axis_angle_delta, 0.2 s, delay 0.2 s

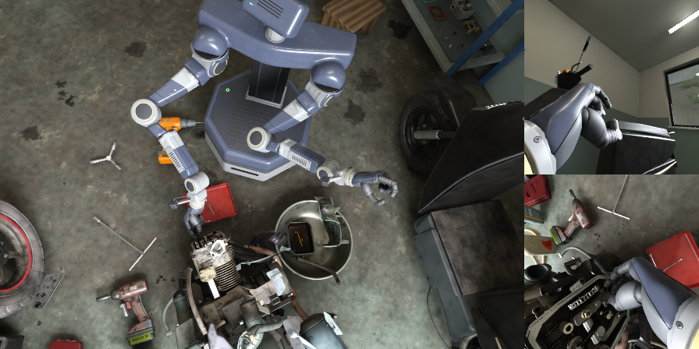R 641 -95 290, 69 58 -43, -2 -58 -81, 4, tips 15 36 124, 24 57 125, 5 53 124, -10 43 56, -22 42 51. L 453 484 677, 66 75 4, 41 -32 -86, 12, tips 18 -28 106, 17 -66 108, 6 -43 74, -10 -40 66, -22 -39 60. Base. Camera 881 62 1641, -38 1 -92, -24 96 11

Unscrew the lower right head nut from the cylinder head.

right position: 0.2 -0.1 0.0; rotation: 0.81 -0.06 -0.59 0.8; gripper: 1.4; thumb: 0.1 -0.4 0.0; index: 0.0 0.4 0.0; middle: 0.0 0.6 0.0; ring: 0.0 0.0 0.0; little: 0.1 -0.1 0.0
left position: 0.0 0.0 0.0; gripper: 1.3; thumb: 0.0 0.0 0.0; index: 0.0 0.0 0.0; middle: 0.0 -0.1 -0.1; ring: 0.0 0.0 0.0; little: 0.0 0.0 0.0
base: 0.0 0.0 0.0
